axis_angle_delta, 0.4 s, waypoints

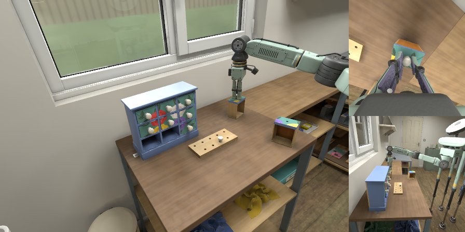R 827 -275 122, 0 0 -100, 17 -99 0, 19. Base. Camera 478 603 528, 59 -65 -48, -77 -63 -10

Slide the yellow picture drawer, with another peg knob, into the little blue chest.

position: 0.0 0.0 2.2; rotation: -0.19 0.92 0.34 0.1; gripper: 0.0
base: 0.0 0.0 0.0
